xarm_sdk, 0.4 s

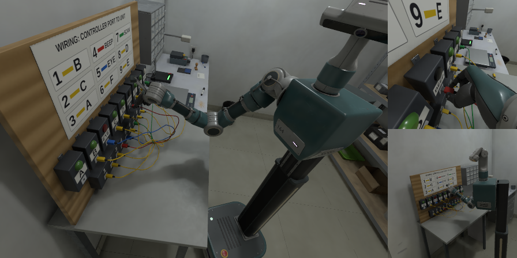R 575 -473 1005, 53 -21 -82, -39 -92 -1, 3, tips 16 33 124, 16 59 125, 7 45 62, -10 43 56, -22 42 51. Base. Camera 610 337 1562, -32 -69 -65, -94 30 15
arm.set_servo_cartesian([575.0, -473.3, 1004.6, -179.1, -35.0, -23.5])
arm.set_gripper_position(30)
arm.move_thumb(15.6, 33.5, 123.7)
arm.move_index(15.9, 58.8, 125.2)
arm.move_middle(6.5, 44.9, 62.4)
arm.move_ring(-9.8, 42.8, 55.6)
arm.move_little(-21.7, 41.6, 50.5)
base.move(0.0, 0.0, 0.0)

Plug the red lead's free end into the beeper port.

arm.set_servo_cartesian([578.7, -473.3, 1004.8, -179.1, -35.1, -23.4])
arm.set_gripper_position(0)
arm.move_thumb(20.1, 61.6, 111.6)
arm.move_index(21.6, 30.5, 111.3)
arm.move_middle(6.5, 44.9, 62.7)
arm.move_ring(-10.0, 42.6, 55.7)
arm.move_little(-21.0, 40.8, 51.3)
base.move(0.1, 0.0, 0.0)
